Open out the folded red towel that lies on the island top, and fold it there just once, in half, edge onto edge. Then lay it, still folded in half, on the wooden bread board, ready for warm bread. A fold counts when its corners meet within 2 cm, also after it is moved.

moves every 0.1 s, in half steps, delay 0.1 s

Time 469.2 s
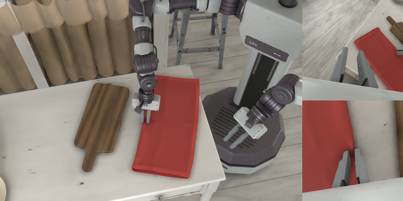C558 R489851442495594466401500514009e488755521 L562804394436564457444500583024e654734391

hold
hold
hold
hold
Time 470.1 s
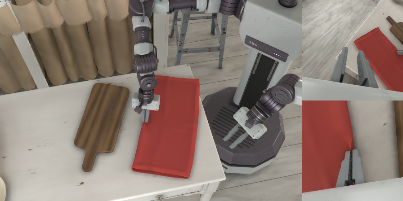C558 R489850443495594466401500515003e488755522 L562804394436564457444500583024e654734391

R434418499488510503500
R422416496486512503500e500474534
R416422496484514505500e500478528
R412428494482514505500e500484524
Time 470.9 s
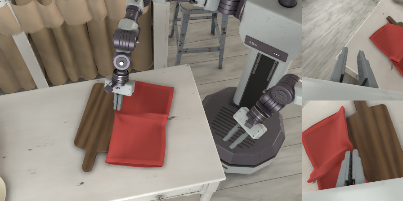C558 R459824442485585450404500529003e488748535 L562804394436564457444500583024e654734391

R397506505485516507500
R401516507485514507500
R407520507485512507500
R417526508487512507500
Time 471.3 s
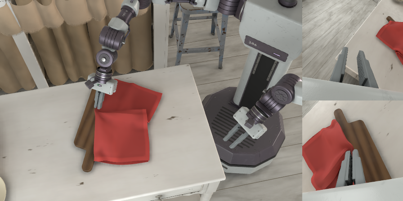C558 R439824443477579444408500538003e487751535 L562804394436564457444500583024e654734391

R429532509490510505500
R441538508492508503500
R449542508494508504500
R457542507496506504500
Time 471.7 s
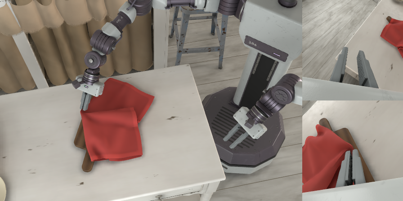C558 R424830444471575440410500544003e487758531 L562803394436564457444500583024e654734391

R461542507496506504500
R467538508
R471534508498506502500
R482520505
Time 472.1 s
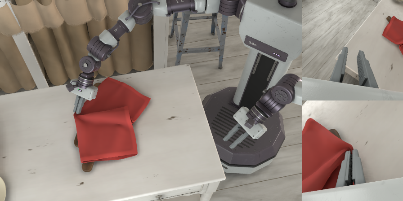C558 R416839446468573439411500547003e488765526 L562804394436564457444500583024e654734391

hold
hold
hold
hold
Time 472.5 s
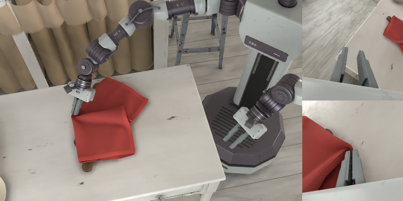C558 R413842446467572439412500548003e488768523 L562804394436564457444500583024e654734391

hold
R504496500500500500516
R504496500
hold
hold
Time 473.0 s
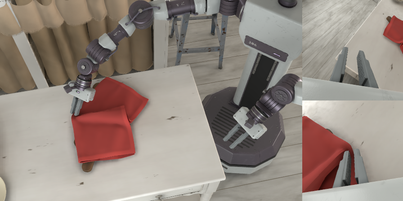C558 R413842446467572439412500548014e488768523 L562804394436564457444500583024e654734391

R504494500
R504474500
R508450499500502502500
R533438486498506502500
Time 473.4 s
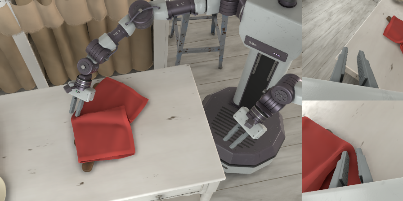C558 R413841446467572439412500548020e488767523 L562804394436564457444500583024e654734391

R562444470498510502500
R585464458498516502500
R596484451500518502500e497482508
R602496449498518502500e503486488
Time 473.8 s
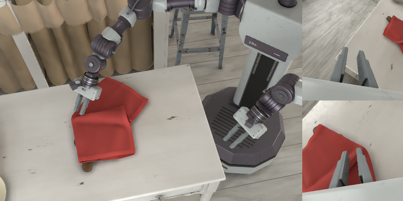C558 R422831441462571441415499553020e487760531 L562803394436564457444500583024e654734391

R602500447498518502500e502496474
R604500447496518502500e501500462
R602498447496518502500
R598498451496516502500
